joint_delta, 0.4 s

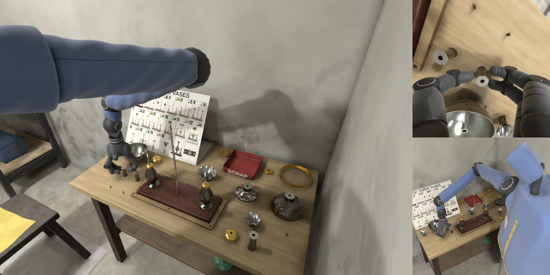R joints 48 74 -77 103 -64 -16 58, 562 -572 748, 1 1 -100, 56 83 2, 28, tips 0 -26 159, 15 25 160, -15 25 160. Torso joints 807. Base. Camera -375 -378 1493, 67 -50 -54, -61 -79 -2

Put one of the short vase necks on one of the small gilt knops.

R500500500500500500500486t500507500i500491500m500491500
